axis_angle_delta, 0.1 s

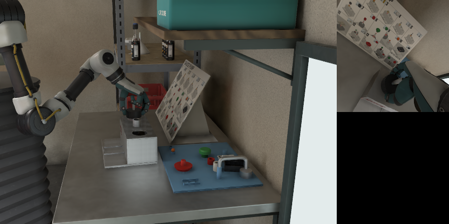R 396 -332 131, 0 1 -100, 78 -62 0, 50, tips 13 13 124, 24 77 125, 7 78 126, -10 41 58, -21 40 53. Base. Camera -486 -1278 517, 72 63 -29, 66 -75 0

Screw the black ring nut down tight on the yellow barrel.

position: -0.1 0.2 0.0; rotation: -0.02 0.01 -1.00 28.6; gripper: 3.5; thumb: 0.2 1.0 0.0; index: -0.1 -0.7 -0.1; middle: -0.1 -0.8 -0.2; ring: 0.0 0.0 -0.1; little: 0.0 0.1 -0.1
base: 0.0 0.0 0.0
